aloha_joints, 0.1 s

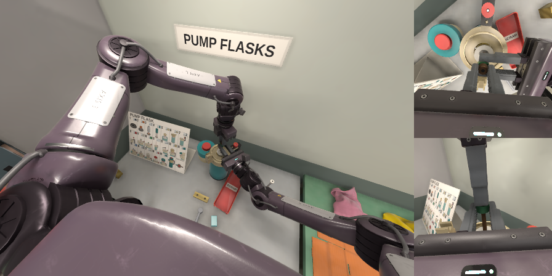R joints 52 23 -108 84 40 -2 -121, 528 125 295, 61 80 0, 80 -61 0, 20. L joints 106 23 -121 88 -66 16 -64, 530 128 322, 0 0 -100, -60 -80 0, 16. Torso joints 880. Camera 127 31 846, 58 26 -77, 40 -92 0
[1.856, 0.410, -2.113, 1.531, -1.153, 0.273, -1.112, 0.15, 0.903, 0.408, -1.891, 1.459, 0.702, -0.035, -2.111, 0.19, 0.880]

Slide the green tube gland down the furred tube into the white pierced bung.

[1.884, 0.416, -2.098, 1.542, -1.177, 0.292, -1.110, 0.08, 0.902, 0.408, -1.891, 1.459, 0.702, -0.036, -2.112, 0.12, 0.880]
